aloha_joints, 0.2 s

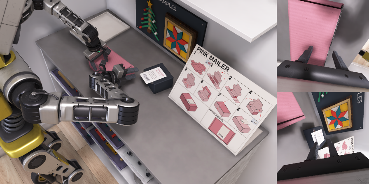R joints 79 40 -111 119 -3 -83 23, 523 -145 139, 94 -7 -33, 32 -11 94, 30. L joints 99 21 -115 96 88 -65 -11, 465 63 83, 15 0 -99, -99 -6 -15, 66. Torso joints 458. Base. Camera -37 -866 1090, 40 50 -77, 77 -64 -1
[1.726, 0.358, -2.012, 1.669, 1.532, -1.137, -0.195, 0.60, 1.384, 0.692, -1.932, 2.085, -0.060, -1.452, 0.396, 0.27, 0.458, 0.000, 0.000, 0.000]

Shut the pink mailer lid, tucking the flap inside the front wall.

[1.706, 0.352, -2.025, 1.658, 1.519, -1.125, -0.193, 0.60, 1.384, 0.687, -1.927, 2.080, -0.051, -1.456, 0.378, 0.27, 0.458, 0.000, 0.000, 0.000]
